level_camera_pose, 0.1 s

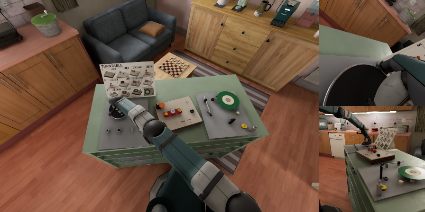R -320 855 512, 1 100 2, -69 0 72, 96, tips 16 -21 118, 22 107 124, 4 92 125. Base. Head 32 58. Camera 903, 0 85 53, 100 0 0
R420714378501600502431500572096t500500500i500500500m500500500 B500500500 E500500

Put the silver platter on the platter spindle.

R420715378501600503431499572086t500507502i500489503m500496500 E501500
